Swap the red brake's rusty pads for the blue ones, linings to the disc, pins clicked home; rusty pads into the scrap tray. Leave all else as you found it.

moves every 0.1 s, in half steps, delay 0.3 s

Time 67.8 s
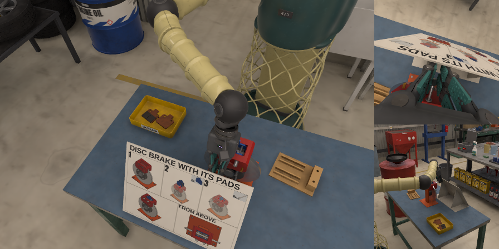C554 R514685338486594468408500540011e472631466

R513498527
R518500536e487502513
R518498536e486506516
R516500532
R514500529
R510498520
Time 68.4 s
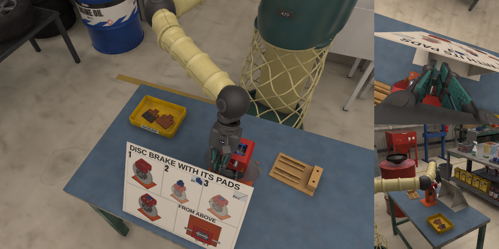C554 R516685343486593467408500540011e469631469

R508498512
hold
hold
R504498503
R501498497
hold
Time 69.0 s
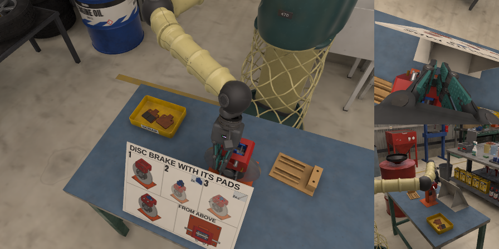C554 R517685346486593467408500540011e467630470

hold
R499498498500500500522
hold
hold
hold
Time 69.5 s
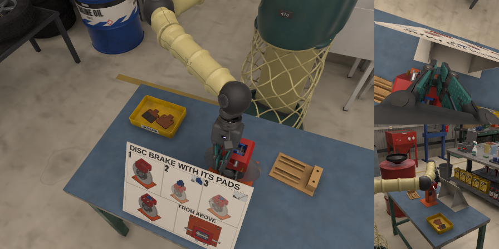C554 R517685346486594468408500540011e468630470

R503496501
R505480506e497496504
R506462513502500499500e496484504
R505440511509500496500
R502426504517500494540e516462483
